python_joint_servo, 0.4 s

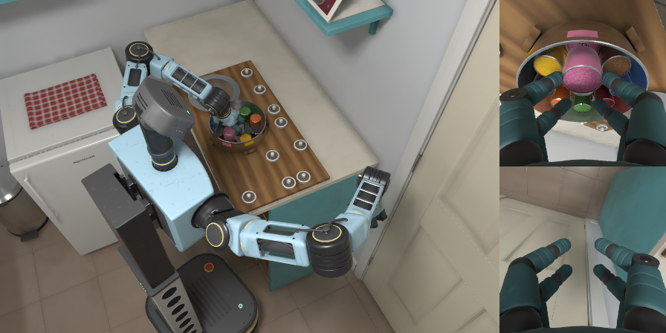R joints -36 121 22 101 -70 63 113, 482 -379 149, 10 0 -99, 0 100 0, 26, tips 19 -21 131, 19 21 131, -19 21 131, -19 -21 131. L joints 99 59 -107 134 -112 85 -164, 410 212 117, 30 16 -94, -49 87 0, 40, tips 19 28 131, 19 -29 131, -19 -22 130, -19 22 130. Torso joints 753. Base. Camera -180 -681 1337, 35 47 -81, 77 -64 -4
right.servo_j([-0.626, 2.120, 0.383, 1.765, -1.220, 1.103, 1.978])
right.gripper.move(0.026)
right.move_thumb(0.019, -0.021, 0.131)
right.move_index(0.019, 0.021, 0.131)
right.move_middle(-0.019, 0.021, 0.131)
right.move_ring(-0.019, -0.021, 0.131)
left.servo_j([1.733, 1.029, -1.872, 2.335, -1.962, 1.482, -2.862])
left.gripper.move(0.040)
left.move_thumb(0.019, 0.028, 0.131)
left.move_index(0.019, -0.029, 0.131)
left.move_middle(-0.019, -0.022, 0.130)
left.move_ring(-0.019, 0.022, 0.130)
torso.move(0.753)
base.move(0.000, 0.000, 0.000)

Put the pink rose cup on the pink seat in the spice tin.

right.move_thumb(0.019, -0.021, 0.130)
right.move_index(0.019, 0.021, 0.130)
right.move_middle(-0.019, 0.021, 0.130)
right.move_ring(-0.019, -0.021, 0.130)
left.servo_j([1.663, 1.012, -1.921, 2.313, -2.061, 1.431, -2.831])
left.gripper.move(0.026)
left.move_thumb(0.019, 0.023, 0.130)
left.move_index(0.019, -0.022, 0.130)
left.move_ring(-0.019, 0.021, 0.130)
